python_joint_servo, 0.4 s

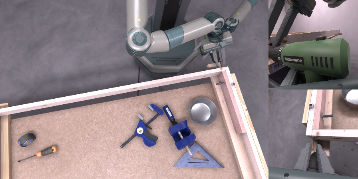R joints 80 3 -96 118 -131 76 113, 468 197 74, 34 42 -84, 18 -91 -38, 22. L joints -27 39 -21 131 -78 7 -77, 393 113 18, 70 -72 -3, -71 -70 8, 55. Torso joints 625. Camera 909 -225 1050, -28 -2 -96, -3 100 -1
right.servo_j([1.404, 0.055, -1.671, 2.055, -2.294, 1.318, 1.967])
right.gripper.move(0.022)
left.servo_j([-0.472, 0.674, -0.370, 2.291, -1.365, 0.127, -1.342])
left.gripper.move(0.055)
torso.move(0.625)

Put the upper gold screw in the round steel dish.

right.servo_j([1.436, 0.059, -1.597, 1.812, -1.814, 1.212, 1.593])
left.servo_j([-0.442, 0.733, -0.420, 2.294, -1.339, 0.070, -1.349])
left.gripper.move(0.053)
